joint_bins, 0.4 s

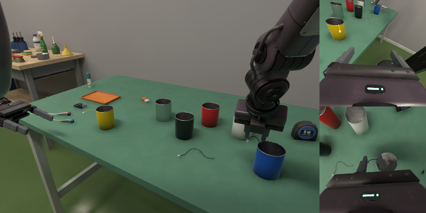R joints 29 106 -76 108 -17 -14 -60, 357 -576 107, 42 -23 -88, -48 -88 0, 32. L joints 66 46 -104 74 -27 56 -142, 467 106 103, -18 -91 -38, -98 14 14, 110. Torso joints 831. Camera -130 -308 421, 91 0 -41, -1 -100 -3

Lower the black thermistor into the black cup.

140 140 122 149 120 106 158 67 128 128 128 128 128 128 128 255 128
